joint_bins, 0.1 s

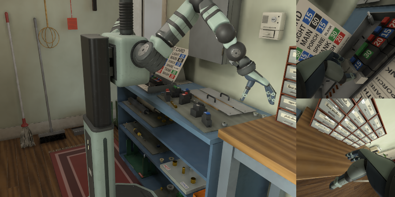R joints 141 5 -78 121 -49 3 -3, 343 -536 248, 0 0 -100, 77 -64 0, 81, tips 13 -10 103, 18 89 104, 3 90 105, -11 90 102. L joints 131 52 -18 78 -12 -20 -54, 478 548 77, -10 1 -99, -99 8 10, 24, tips 14 -15 104, 12 -64 105, 5 -38 53, -9 -36 47. Torso joints 754. Base. Camera -434 -1141 566, 44 83 -33, 89 -47 1

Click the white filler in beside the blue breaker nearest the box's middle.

128 128 128 128 128 128 128 255 128 128 128 128 128 128 128 128 128 128 128 128 125 128 130 127 128 129 128 28 128 128 128 128 128 128 128 128 128 128 128 128 128 128 128 128
